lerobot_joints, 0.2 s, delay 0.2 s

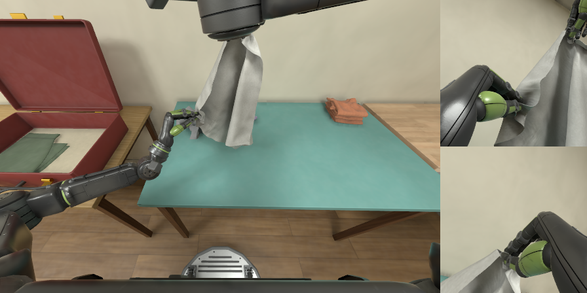R joints 143 17 -106 107 54 -92 102, 518 -45 1310, 72 -17 -67, 65 -19 74, 0, tips 14 35 125, 20 48 125, 5 50 127, -12 47 121, -28 49 109. L joints 50 54 -77 113 90 44 8, 506 87 1068, 51 -86 0, -50 -30 -81, 0, tips 16 -46 125, 22 -55 127, 4 -47 126, -13 -47 121, -27 -49 109. Torso joints 401. Base. Head 0 48. Camera 101 2 1369, 67 0 -74, 0 -100 0
{"right_j1.pos": 142.5, "right_j2.pos": 16.6, "right_j3.pos": -106.2, "right_j4.pos": 107.4, "right_j5.pos": 54.3, "right_j6.pos": -91.7, "right_j7.pos": 102.3, "right_grip.pos": 0, "right_thumb_x.pos": 13.6, "right_thumb_y.pos": 34.5, "right_thumb_z.pos": 124.9, "right_index_x.pos": 20.0, "right_index_y.pos": 48.0, "right_index_z.pos": 124.8, "right_middle_x.pos": 4.6, "right_middle_y.pos": 49.7, "right_middle_z.pos": 126.8, "right_ring_x.pos": -12.4, "right_ring_y.pos": 46.8, "right_ring_z.pos": 121.5, "right_little_x.pos": -27.6, "right_little_y.pos": 48.7, "right_little_z.pos": 109.3, "left_j1.pos": 49.7, "left_j2.pos": 54.1, "left_j3.pos": -76.5, "left_j4.pos": 113.0, "left_j5.pos": 90.1, "left_j6.pos": 44.1, "left_j7.pos": 8.3, "left_grip.pos": 0, "left_thumb_x.pos": 16.0, "left_thumb_y.pos": -46.3, "left_thumb_z.pos": 124.9, "left_index_x.pos": 22.5, "left_index_y.pos": -54.6, "left_index_z.pos": 126.9, "left_middle_x.pos": 4.2, "left_middle_y.pos": -46.7, "left_middle_z.pos": 125.6, "left_ring_x.pos": -12.8, "left_ring_y.pos": -47.0, "left_ring_z.pos": 121.2, "left_little_x.pos": -27.2, "left_little_y.pos": -49.3, "left_little_z.pos": 109.5, "t1.pos": 401.4, "forward.pos": 0.0, "left.pos": 0.0, "turn_left.pos": 0.0, "pan.pos": 0.1, "tilt.pos": 47.9}

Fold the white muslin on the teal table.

{"right_j1.pos": 142.4, "right_j2.pos": 18.5, "right_j3.pos": -105.9, "right_j4.pos": 108.6, "right_j5.pos": 53.8, "right_j6.pos": -90.0, "right_j7.pos": 101.5, "right_grip.pos": 0, "right_thumb_x.pos": 16.5, "right_thumb_y.pos": 55.7, "right_thumb_z.pos": 117.2, "right_index_x.pos": 19.5, "right_index_y.pos": 37.2, "right_index_z.pos": 120.3, "right_middle_x.pos": 4.9, "right_middle_y.pos": 41.3, "right_middle_z.pos": 122.4, "right_ring_x.pos": -12.3, "right_ring_y.pos": 46.8, "right_ring_z.pos": 121.1, "right_little_x.pos": -27.7, "right_little_y.pos": 48.7, "right_little_z.pos": 109.3, "left_j1.pos": 45.3, "left_j2.pos": 54.8, "left_j3.pos": -68.6, "left_j4.pos": 113.3, "left_j5.pos": 86.9, "left_j6.pos": 37.0, "left_j7.pos": 9.2, "left_grip.pos": 0, "left_thumb_x.pos": 17.3, "left_thumb_y.pos": -66.1, "left_thumb_z.pos": 117.1, "left_index_x.pos": 20.3, "left_index_y.pos": -41.1, "left_index_z.pos": 121.9, "left_middle_x.pos": 4.7, "left_middle_y.pos": -42.1, "left_middle_z.pos": 123.1, "left_ring_x.pos": -12.8, "left_ring_y.pos": -47.0, "left_ring_z.pos": 121.2, "left_little_x.pos": -27.2, "left_little_y.pos": -49.3, "left_little_z.pos": 109.5, "t1.pos": 400.7, "forward.pos": 0.0, "left.pos": 0.0, "turn_left.pos": 0.0, "pan.pos": 0.3, "tilt.pos": 47.9}
